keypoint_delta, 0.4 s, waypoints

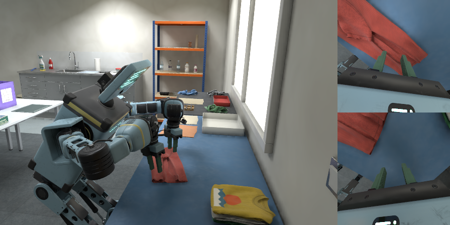R -49 535 997, 17 98 -2, 69 -14 -71, 43. L 27 545 1239, -2 100 0, 52 1 -85, 40. Base. Camera 662, 0 27 96, 100 -2 0

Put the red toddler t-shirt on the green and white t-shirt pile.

R501543553529495521484504491 L546533426472500490500498512 B500500500
